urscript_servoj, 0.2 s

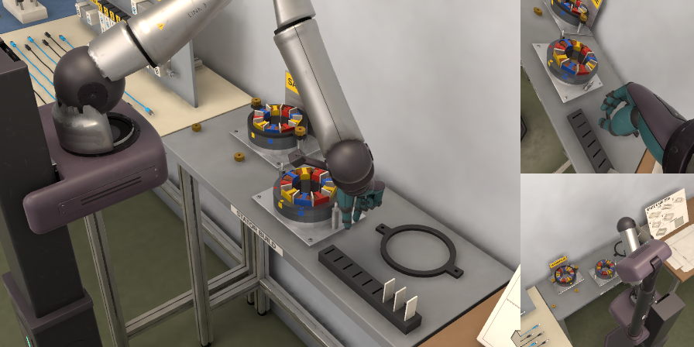R joints 18 63 -36 100 -88 -62 38, 445 -242 970, -4 -1 -100, 86 52 -4, 13, tips 15 32 125, 23 61 125, 6 60 125, -10 40 66, -21 39 60. Torso joints 882. Base. Camera -268 -969 1806, 46 67 -58, 81 -58 -2
servoj([0.3147, 1.0940, -0.6294, 1.7499, -1.5336, -1.0831, 0.6669])
rq_move(220)
set_thumb([0.015, 0.032, 0.125])
set_index([0.023, 0.061, 0.125])
set_middle([0.006, 0.060, 0.125])
set_ring([-0.010, 0.040, 0.066])
set_little([-0.021, 0.039, 0.060])
set_torso([0.882])
set_base([0.000, 0.000, 0.0000])

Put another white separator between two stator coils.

servoj([0.3163, 1.0508, -0.6109, 1.8739, -1.2257, -0.8909, 0.7591])
rq_move(219)
set_thumb([0.015, 0.032, 0.124])
set_ring([-0.010, 0.040, 0.065])
set_base([0.000, 0.000, -0.0001])
